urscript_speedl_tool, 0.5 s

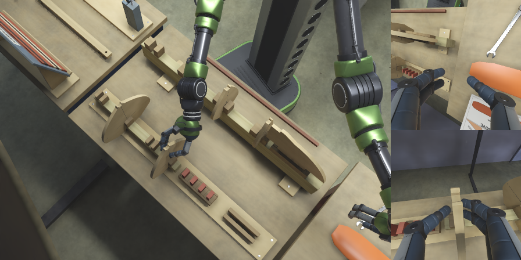R -99 1251 376, -58 64 -50, -69 -6 72, 17, tips 0 -18 145, 12 17 146, -12 16 146. L 489 1163 132, -31 91 28, 73 42 -54, 41, tips 0 29 146, 12 -29 147, -12 -29 147. Base. Camera 1424, -1 94 34, 100 1 0

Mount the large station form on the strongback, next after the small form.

speedl(in_tool([0.000, 0.000, 0.000, 0.00, 0.00, 0.00]), a=5) # right
rq_move(255) # right
set_thumb([0.000, 0.002, 0.001]) # right
set_index([0.000, -0.006, 0.000]) # right
set_middle([0.000, -0.011, 0.000]) # right
speedl(in_tool([0.000, 0.000, 0.000, 0.00, 0.00, 0.00]), a=5) # left
rq_move(172) # left
set_thumb([0.000, 0.000, 0.000]) # left
set_index([0.000, 0.000, 0.000]) # left
set_middle([0.000, 0.000, 0.000]) # left
set_base([0.000, 0.000, 0.000])
